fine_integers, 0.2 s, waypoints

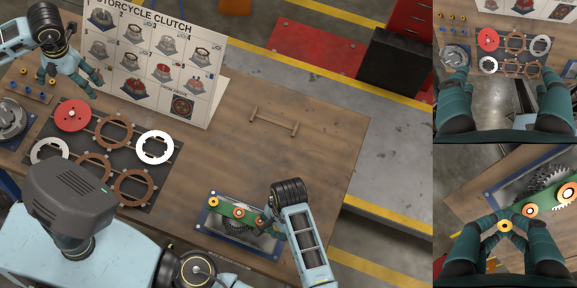R 302 -374 94, 0 0 -100, 55 83 0, 0, tips 19 -6 131, 19 6 131, -19 6 131, -19 -5 131. L 432 199 307, 0 0 -100, 0 -100 0, 112, tips 19 66 131, 19 -66 131, -19 -66 131, -19 66 131. Base. Camera -175 -340 1466, 43 12 -90, 29 -96 1
30247,-37415,9387,9088,30064,-43,0,1899,-560,13052,1857,554,13120,-1857,617,13100,-1857,-505,13093,43250,19921,30744,31400,16,38,11170,1857,6610,13105,1857,-6606,13105,-1857,-6606,13105,-1857,6613,13102,0,0,0

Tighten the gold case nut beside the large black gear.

30242,-37431,9449,12312,28909,-44,0,1871,303,12653,1857,-833,12427,-1857,-695,12391,-1857,729,12493,43261,19919,30736,31403,15,24,11170,1858,6610,13105,1857,-6606,13105,-1857,-6606,13105,-1857,6613,13102,8,-6,-1
